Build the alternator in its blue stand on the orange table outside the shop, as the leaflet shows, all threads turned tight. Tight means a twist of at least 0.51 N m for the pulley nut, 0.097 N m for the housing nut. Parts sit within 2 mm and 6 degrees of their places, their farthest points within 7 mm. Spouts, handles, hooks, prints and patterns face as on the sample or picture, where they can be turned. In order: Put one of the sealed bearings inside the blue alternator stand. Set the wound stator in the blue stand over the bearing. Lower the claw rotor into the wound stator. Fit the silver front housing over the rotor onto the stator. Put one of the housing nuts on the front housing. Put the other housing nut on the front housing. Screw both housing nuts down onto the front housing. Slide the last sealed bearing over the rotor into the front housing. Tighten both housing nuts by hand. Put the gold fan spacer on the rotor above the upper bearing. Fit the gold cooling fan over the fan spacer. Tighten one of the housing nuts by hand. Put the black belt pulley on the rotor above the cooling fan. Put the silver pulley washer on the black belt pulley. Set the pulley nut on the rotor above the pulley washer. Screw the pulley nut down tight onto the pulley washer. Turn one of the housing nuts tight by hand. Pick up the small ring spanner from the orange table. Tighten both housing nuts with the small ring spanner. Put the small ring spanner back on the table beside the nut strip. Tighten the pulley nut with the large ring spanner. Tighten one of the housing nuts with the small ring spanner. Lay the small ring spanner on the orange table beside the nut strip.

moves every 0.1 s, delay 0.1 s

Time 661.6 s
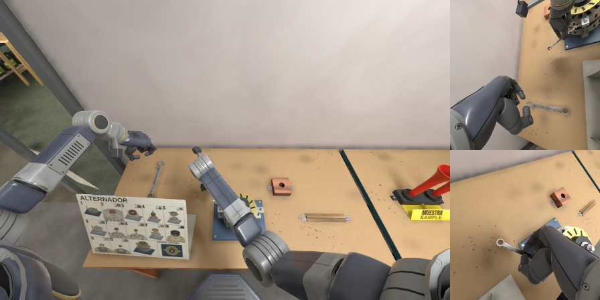C550 R483677341458590493582542539000t517536606i518557609m506545562r490543556l478542550e527624268 L419642358475597499421480442007t518469606i518436608m506456574r490459566l478461560e388590272 E500550

R500475502502493500500
R500468503502491500500
R501467502502491500500
R504467501503490500500
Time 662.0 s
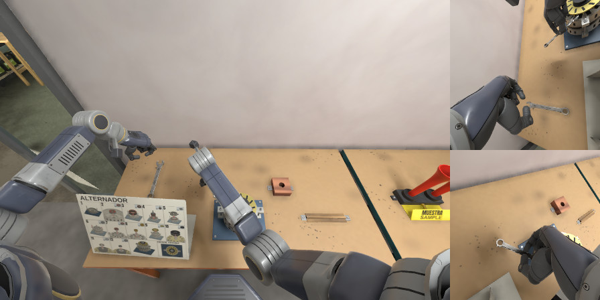C550 R483667342459591490578541548000t517535606i518556609m506545562r490543556l478542550e527624269 L419642358476597499421480442007t518469606i518436608m506456574r490459566l478461560e388590272 E500550

R508469499503488500500
R513475496504486500500e505504495
R517482494505484499500
R521487492505483499500
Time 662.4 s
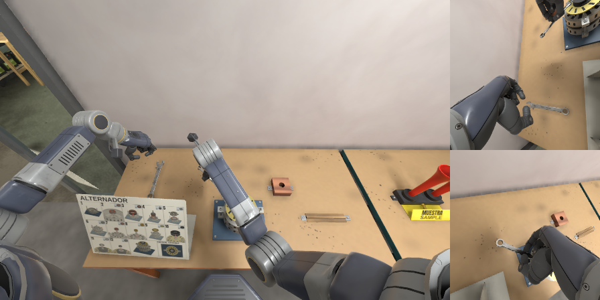C550 R487655341461591488567537564001t517535606i518556609m506545562r490543556l478542550e529625268 L419642358476597499421480442007t518469606i518436608m506456574r490459566l478461560e388590272 E500550

R525489491505482500500
R527490490505482500500
R527490490505482499500
R527490490505481499500
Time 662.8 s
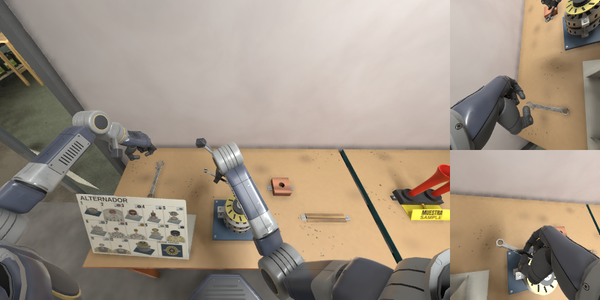C550 R497650338466593485547531583001t517535606i518556609m506545562r490543556l478542550e536630263 L419642358476597499421480442007t518469606i518436608m506456574r490459566l478461560e388590272 E500550

R527490489504481500500
R527491489504482500500
R527492489505482499500
R527493489505482499500t501505498i501494496
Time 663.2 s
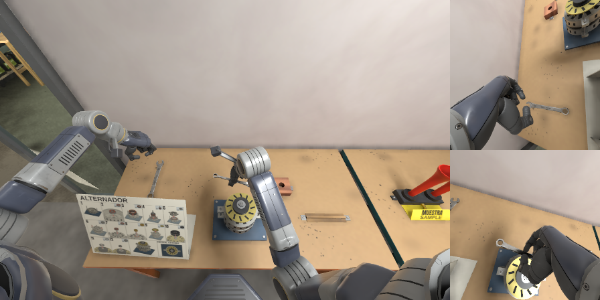C550 R509646334471594482523525594001t517535606i518556609m506545562r490543556l478542550e544633257 L419642358476597499421480442007t518469606i518436608m506456574r490459566l478461560e388590272 E500550

R528495489505482500500
R530498489505481500500
R532501488505481499500
R533503487505482499500
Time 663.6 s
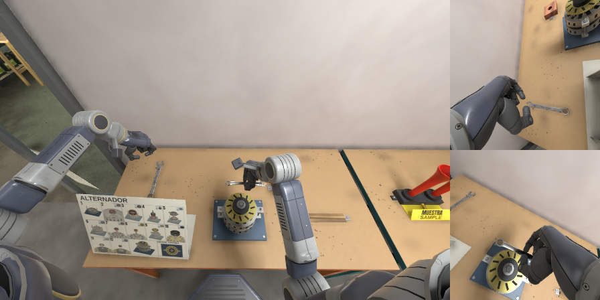C550 R521645329476596482495517598001t518535607i519555608m506545562r490543556l478542550e549634250 L419642358476597499421480442007t518469606i518436608m506456574r490459566l478461560e388590272 E500550

R534506486505482499500
R535507486505482500500
R535508487505481500500
R534508487505481499500
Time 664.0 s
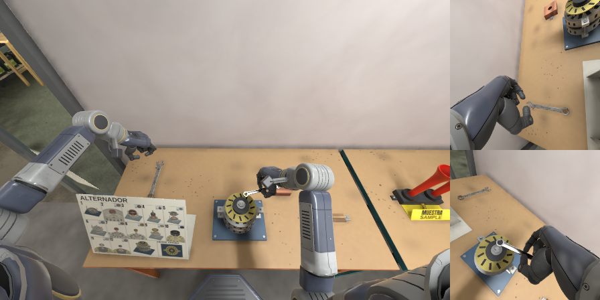C550 R535647324482597484469510595001t518534607i519555608m506545562r490543556l478542550e552635243 L419642358476597499421480442007t518469606i518436608m506456574r490459566l478461560e387590272 E500550

R534508486505482499500
R534509486505482499500
R533509487505481499500
R532509487505481499500
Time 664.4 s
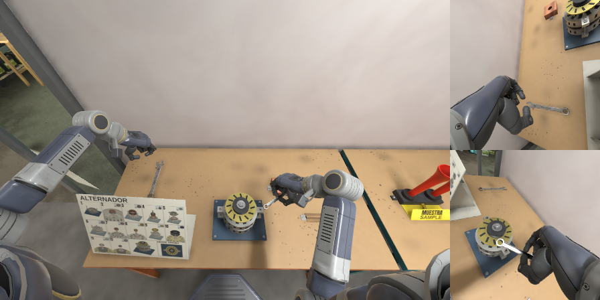C550 R550651319487598487445503583001t518534607i519555608m506545562r490543556l478542550e552635240 L419642358476597499421480442007t518469606i518436608m506456574r490459566l478461560e387590272 E500550

R531511488505481499500
R528516488504482499500
R525521489504484499500
R523531490503489499500
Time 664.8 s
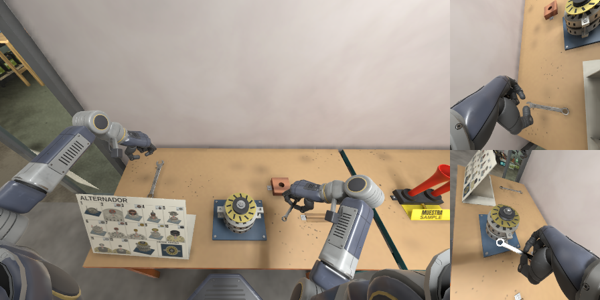C550 R563658314491599491424499565001t518534607i519555608m506545562r490543556l478542550e551635245 L419642358475597499421480442007t518469606i518436608m506456574r490459566l478461560e387590272 E500550

R520540491502494500500
R516545492501496500500
R512547493501496499500
R510547494501496499500
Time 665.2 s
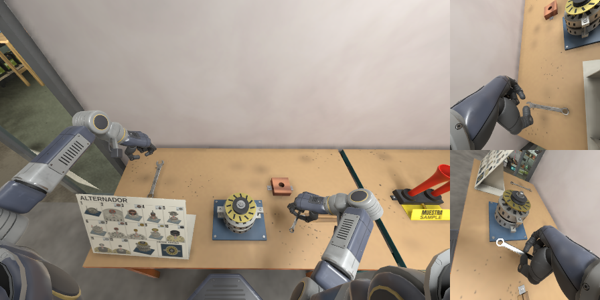C550 R570675311491599493418497558001t518534607i519555608m506545562r490543556l478542550e552635245 L419642358475597499421480442007t518469606i518436608m506456574r490459566l478461560e387590272 E500550

R509546494501496499500
R507538495501497499500
R505529497
R503523498
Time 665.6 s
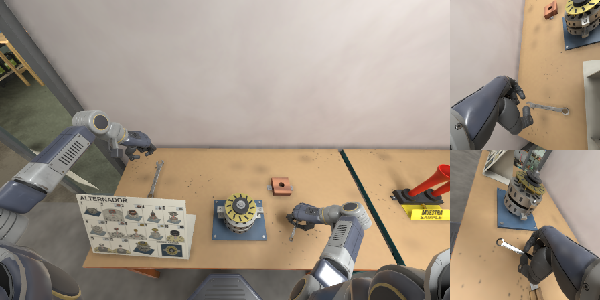C550 R574694309492599493415497553001t518534607i519555608m506545562r490543556l478542550e552635246 L419642358475597499421480442007t518469606i518436608m506456574r490459566l478461560e387590272 E500550

R501520498
R500518499
R500516500
R501509499
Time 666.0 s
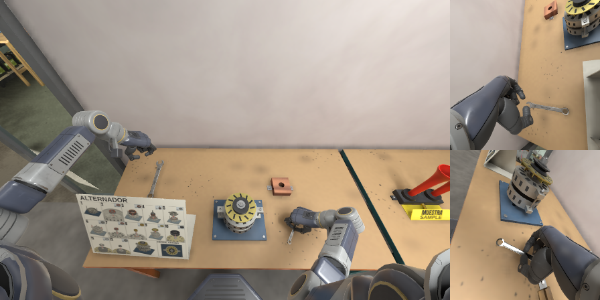C550 R574703309492599493415497553001t518534607i519555608m506545562r490543556l478542550e552635248 L419642358475597499421480442007t518469606i518436608m506456574r490459566l478461560e387590272 E500550

R501502499
hold
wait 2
R500500499
R500502499
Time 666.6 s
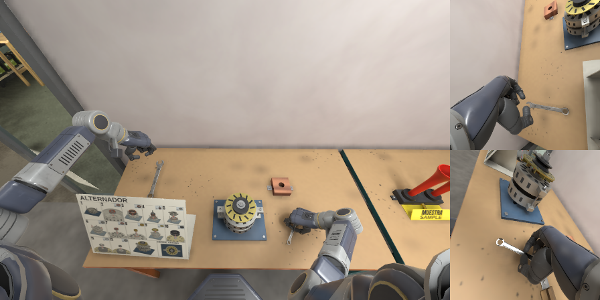C550 R574704309493600493415497553001t518534607i519555607m506545562r490543556l478542550e553634249 L419642358475597499421480442007t518469606i518436608m506456574r490459566l478461560e387590272 E500550

R500504499
R501505499501500500500
R501505499
R500505499t500506496i501496498
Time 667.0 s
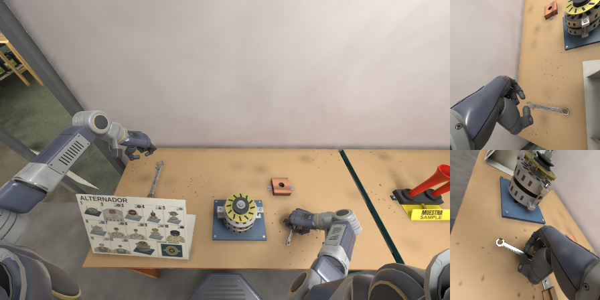C550 R574706309493600494415497553001t518534607i519555607m506545562r490543556l478542550e553634249 L419642358475597499421480442007t518469606i518436608m506456574r490459566l478461560e387590272 E500550

R500505499
R501505499
R501504499
R500503500
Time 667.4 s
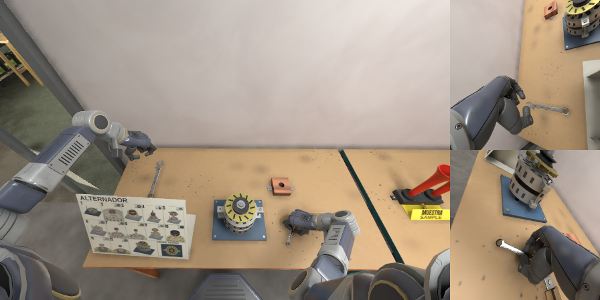C550 R574709309493600494415497553001t518534607i519555608m506545562r490543556l478542550e553634250 L419642358475597499421480442007t518469606i518436608m506456574r490459566l478461560e387590272 E500550

R500502500
R500502499
hold
hold
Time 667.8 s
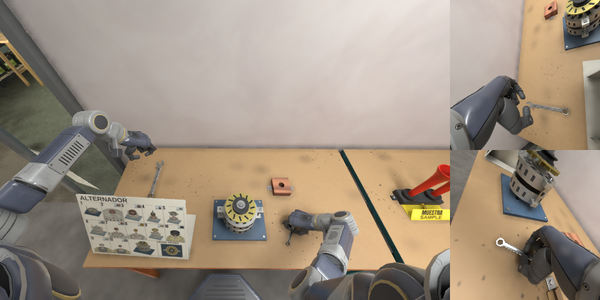C550 R574710309493600494415497553001t518535606i519555608m506545562r490543556l478542550e553634250 L419642358475597499421480442007t518469606i518436608m506456574r490459566l478461560e387590272 E500550

Rt500506497i500496499
R500500499t500503499i500498500
Rt500499500i501500500
Rt500498500i500501499
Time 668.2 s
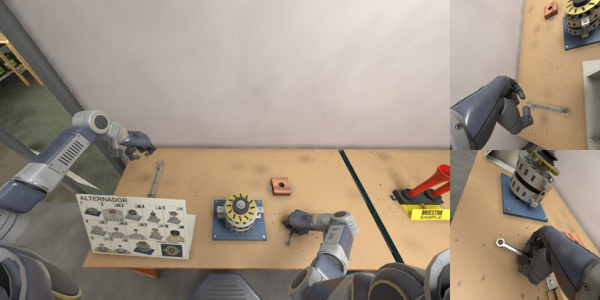C550 R574710309493600494415497553001t517535607i519555609m506545562r490543556l478542550e553634250 L419642358475597499421480442007t518469606i518436608m506456574r490459566l478461560e387590272 E500550

Rt500497500i500503499
Rt500496500i499504500
R501498499t500491500i499511500m500499504r500499502l500499501
R501491499t500492501i499511500m500498507r500498506l501498505
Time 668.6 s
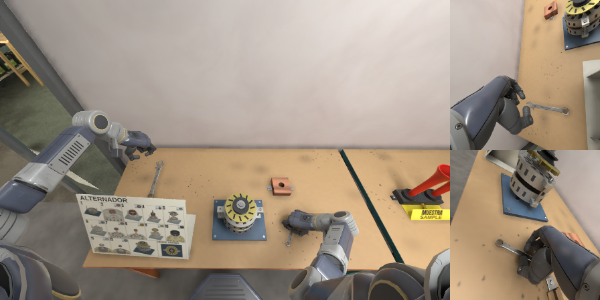C550 R574710309493600494415497553007t517530607i519559608m506545562r490543556l478542550e553634250 L419642358475597499421480442007t518469606i518436608m506456574r490459566l478461560e387590272 E500550

R500481499t500496500i499508500m500498507r500499504l501499504
R500467499m500500506r500498506l501499505
R501456499m500500505l500500503
R501449499l500500503
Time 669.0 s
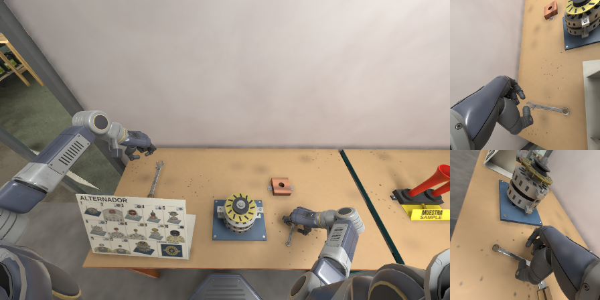C550 R574699309493600494415497553017t517524607i517569608m506543571r490541563l479540556e552635247 L419642358475597499421480442007t518469606i518436608m506456574r490459566l478461560e387590272 E500550

R500449499r500500502l500500502
R500459499m500500501r500500502
R501471499
R501485499
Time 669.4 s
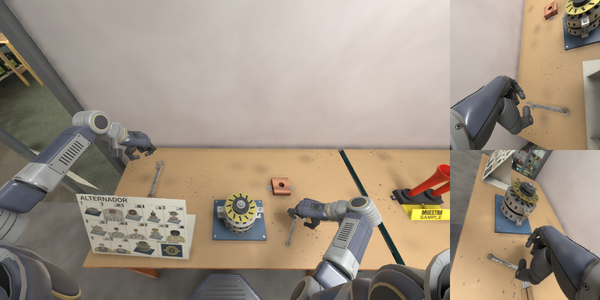C550 R574680309493600494415497553017t517524607i517569608m506543574r490540566l478540559e552635245 L419642358475597499421480442007t518469606i518436608m506456574r490459566l478461560e387590272 E500550

R501495499l500499501
hold
Rl501499501
R501499500
R504493505501504501500
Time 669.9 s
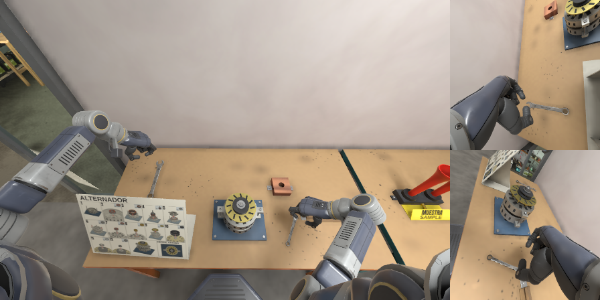C550 R574678309493600494415497553017t517524607i517569608m506543574r490540566l479539560e552635246 L419642358475597499421480442007t518469606i518436608m506456574r490459566l478461560e387590272 E500550

R508487509503509501500
R512481514505513501500
R514477516506515502500
R515474518507517502500
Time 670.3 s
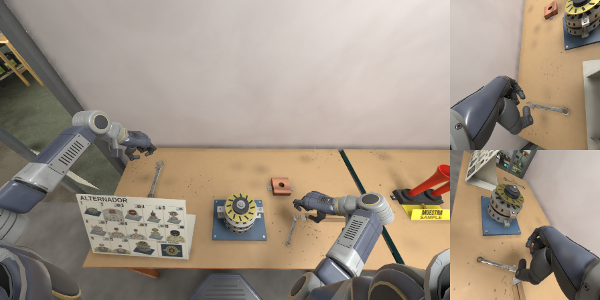C550 R578671314491600500424493565017t517524607i517569608m506543574r490540566l479539560e552635247 L419642358475597499421480442007t518469606i518436608m506456574r490459566l478461560e387590272 E500550

R514474519507517502500
R514474518507517502500
R515474518507517502500
R515475518507517502500
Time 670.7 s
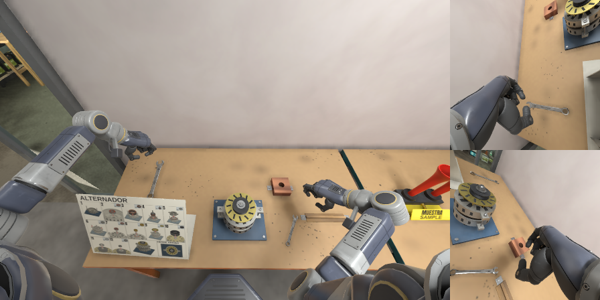C550 R584660323489599513443483581017t517524607i517569608m506543574r490540566l479539560e553634249 L419642358475597499421480442007t518469606i518436608m506456574r490459566l478461560e387590272 E500550

R514475518507516502500
R514475518507516502500e498499508
R514474519506517502500
R514475519506517501500
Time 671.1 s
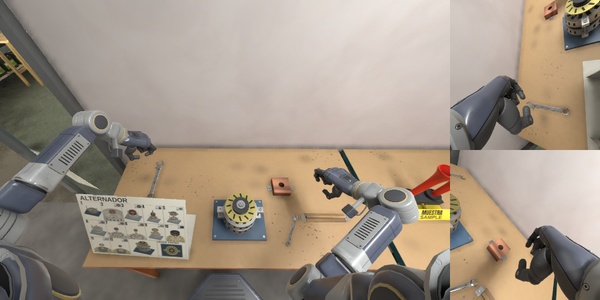C550 R590649332491596525466473590017t517524607i517569608m506543574r490540566l479539560e552634252 L419642358475597499421480442007t518469606i518436608m506456574r490459566l478461560e387590272 E500550

R514475518507517501500
R513475518507516502500
R513476517506516502500
R511481513505513501500
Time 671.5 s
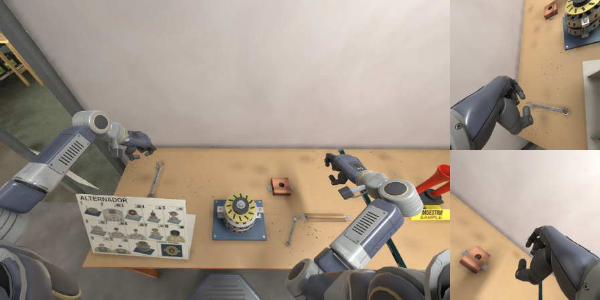C550 R596638341496593536490464593017t517524607i517569608m506543574r490540566l479539560e552634254 L419642358475597499421480442007t518469606i518436608m506456574r490459566l478461560e387590272 E500550

R507487509504509500500
R504493504
R501497500501501500500
hold
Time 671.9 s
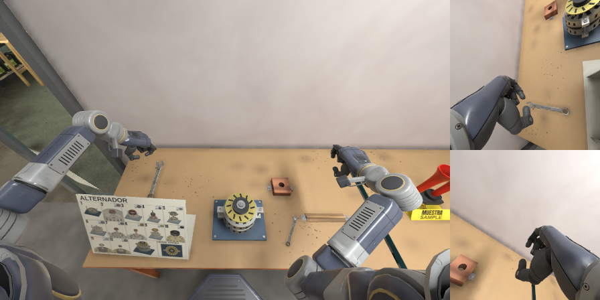C550 R599633345500592540500460592017t517524607i517569608m506543574r490540566l479539560e552633256 L419642358475597499421480442007t518469606i518436608m506456574r490459566l478461560e387590272 E500550

hold
hold
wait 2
R500501499
hold
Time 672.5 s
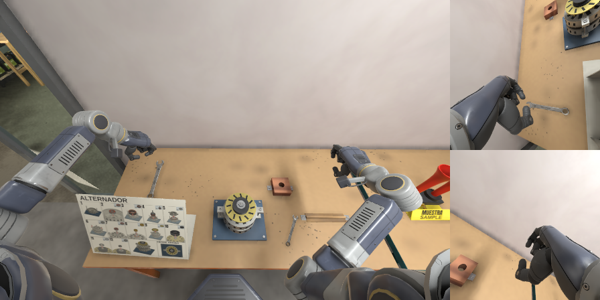C550 R599633345500591540500460591017t517524607i517569608m506543574r490540566l479539560e552633256 L419642358475597499421480442007t518469606i518436608m506456574r490459566l478461560e387590272 E500550

hold
hold
Le498493502
Le493482503
Le491473505
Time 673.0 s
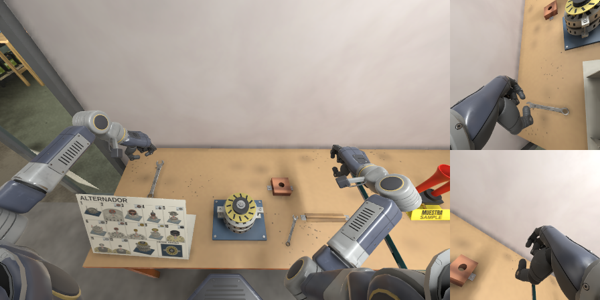C550 R599633345500591540500460591017t517524607i517569608m506543574r490540566l479539560e552633256 L419642358475597499421479442007t518469606i518436608m506456574r490459566l478461560e387589272 E500550

Le492471505
Le494471506
Le496472507
L501499499
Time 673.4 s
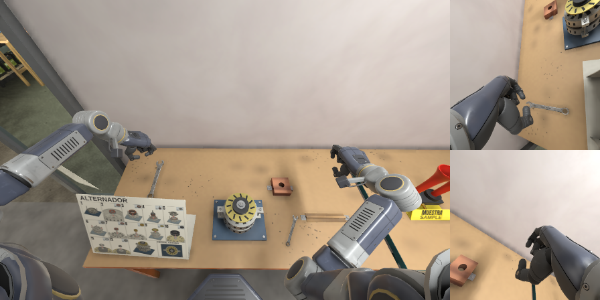C550 R599633345500591540500460591017t517524607i517569608m506543574r490540566l479539560e552633256 L419642358475597499421479442007t518469606i518436608m506456574r490459566l478461560e383577274 E500550

hold
hold
hold
B501501500
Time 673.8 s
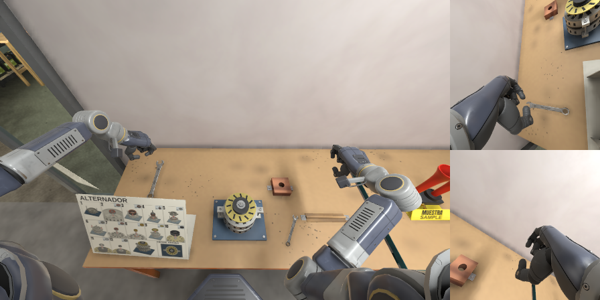C550 R599633345500591540500460591017t517524607i517569608m506543574r490540566l479539560e552633256 L419642358475597499421480442007t518469606i518436608m506456574r490459566l478461560e383573275 E500550

B507503500
B518508500
B530513500
B539517499
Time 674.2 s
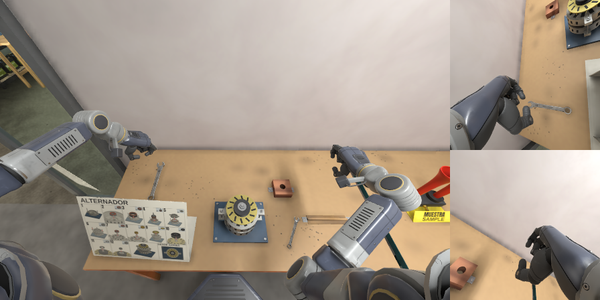C550 R598633346499591541500459591017t517524607i517569608m506543574r490540566l479539560e551634257 L419641360475597500421480442007t518469606i518436608m506456574r490459566l478461560e382573276 E500550

B545520499
B545520499
B541518500
B533514500
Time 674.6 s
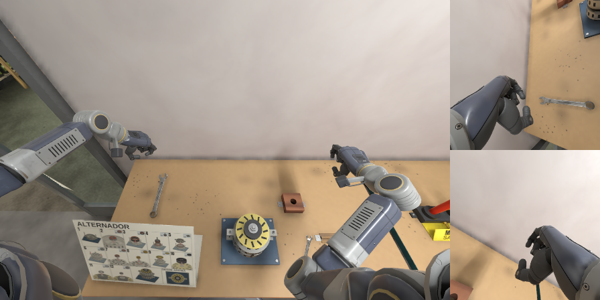C550 R599634345500592540500460592017t517524607i517569608m506543574r490540566l479539560e553633252 L419642358476597499421479442007t518469606i518436608m506456574r490459566l478461560e384573271 E500550

B522510500
B509504500
hold
hold
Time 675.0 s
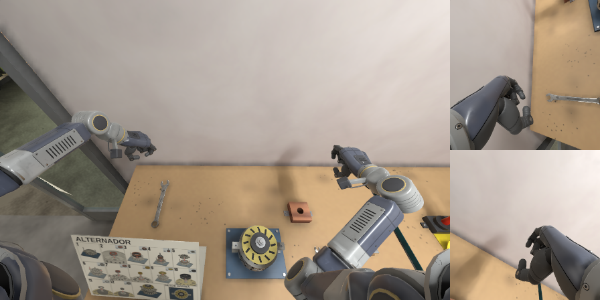C550 R599633343500592540500460592017t517524607i517569608m506543574r490540566l479539560e553633253 L420642357476597499421480442007t518469606i518436608m506456574r490459566l478461560e383573272 E500550

hold
hold
hold
hold
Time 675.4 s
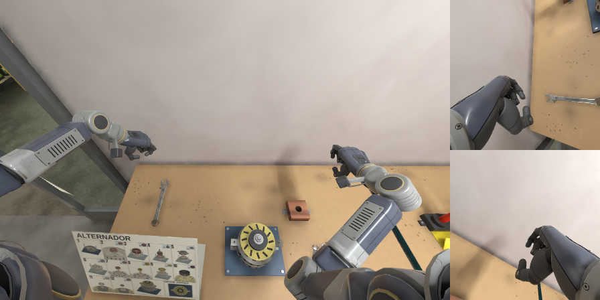C550 R598633345500591540500460591017t517524607i517569608m506543574r490540566l479539560e551634256 L419641359475597499421480442007t518469606i518436608m506456574r490459566l478461560e382573275 E500550

hold
hold
hold
L501492498501495500500t500504500i500497499
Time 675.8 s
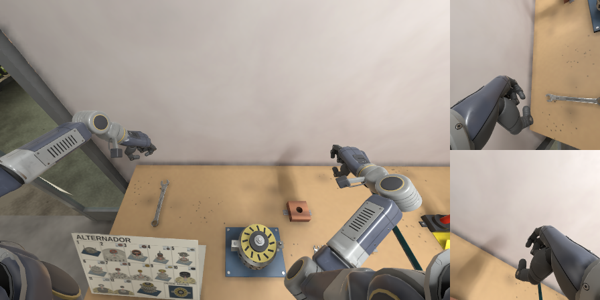C550 R599633345500591540500460591017t517524607i517569608m506543574r490540566l479539560e552633255 L419642358476597499421480442007t518469606i518436608m506456574r490459566l478461560e383573274 E500550

L501486500501490500500t499508500i499493499
R500500501 L501481500502486500500i499494500
L501477498503484499500
L501479493503482499500e494483491
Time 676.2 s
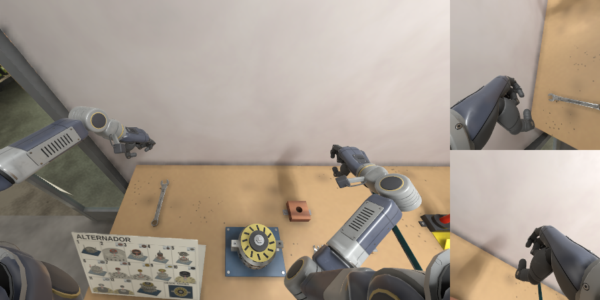C550 R599633345500592540500460592017t517524607i517569608m506543574r490540566l479539560e552633255 L419635358476597497431481430018t517476606i517430608m506456574r490459566l478461560e381570273 E500550

L502483488503481499500e494481490
L503489483503482499500
L504494480502482499500
L504501479502481500500
